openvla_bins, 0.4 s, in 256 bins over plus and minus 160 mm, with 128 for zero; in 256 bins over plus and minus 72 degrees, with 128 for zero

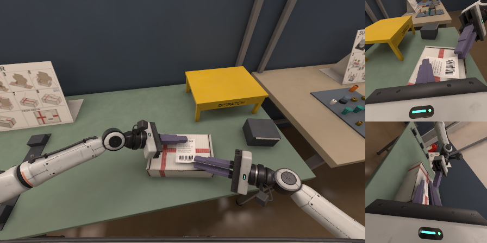R 54 144 498, -92 -11 37, 2 -97 -25, 14. L 4 74 573, 84 8 54, 33 72 -61, 0. Base. Head 0 50. Camera 578, 0 -64 -76

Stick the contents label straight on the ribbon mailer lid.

172 119 120 85 131 158 0 127 152 108 128 128 128 0 128 128 128 128 128
